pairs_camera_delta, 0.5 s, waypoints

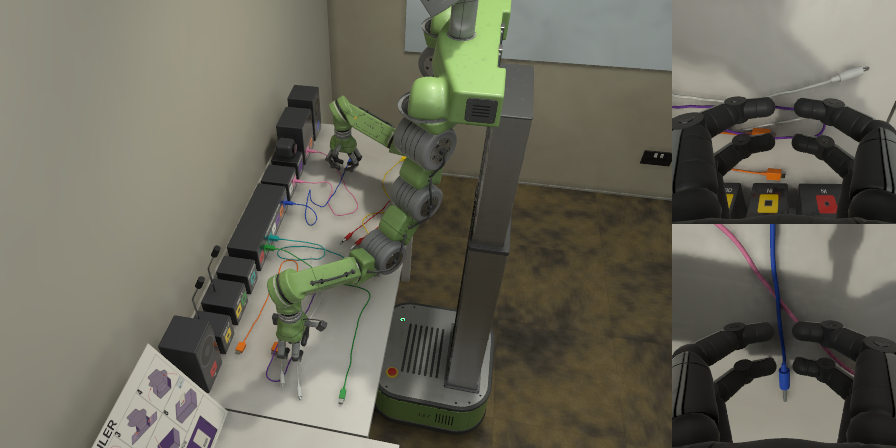R 30 -207 2188, 3 72 70, -94 -21 26, 14, tips 18 -15 131, 18 15 130, -18 15 131, -18 -15 131. L -107 331 1569, 4 71 70, -23 69 -69, 14, tips 19 15 130, 18 -15 130, -18 -16 130, -18 15 130. Base. Camera 2249, -4 -72 -70

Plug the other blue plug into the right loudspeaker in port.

R: position x=+9 y=+3 z=+30 grip=+1 thumb thumb_x=+0 thumb_y=+0 thumb_z=+0 index index_x=+0 index_y=+0 index_z=+0 middle middle_x=+0 middle_y=+0 middle_z=+0 ring ring_x=+0 ring_y=-1 ring_z=+0 | L: position x=+0 y=+0 z=+0 grip=-1 thumb thumb_x=+0 thumb_y=+0 thumb_z=+0 index index_x=+0 index_y=-1 index_z=+0 middle middle_x=+0 middle_y=+0 middle_z=+0 ring ring_x=+0 ring_y=+1 ring_z=+0 | base forward=+0 left=+0 turn_left=+0.0
